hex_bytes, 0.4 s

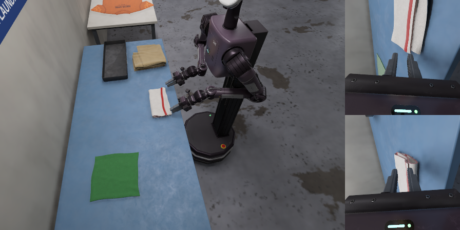R -35 1047 1087, -87 45 -17, 45 89 8, 20. L 2 1048 836, -85 50 -17, 49 87 9, 20. Base. Camera 1105, 0 80 60, 100 0 0

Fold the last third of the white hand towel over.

800800800800800800D0A81A6F78E75A58067F99DB800800800
